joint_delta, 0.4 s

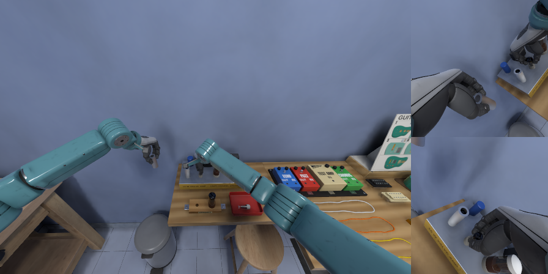R joints 59 -1 -55 60 21 -70 37, 595 13 89, -5 -3 -100, 98 21 -5, 11, tips 16 31 124, 25 57 125, 7 58 125. L joints 67 44 -60 98 50 -73 36, 566 213 198, 0 0 -100, -98 21 0, 18, tips 15 -30 124, 24 -62 125, 7 -64 126. Torso joints 384. Base. Camera 132 -2 608, 82 -2 -57, -2 -100 0

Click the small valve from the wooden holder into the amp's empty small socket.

R499500501502501495500499t501500500i500500500m500500500 L500500500501500500500485t501490497i499504499m500504498 B500500500
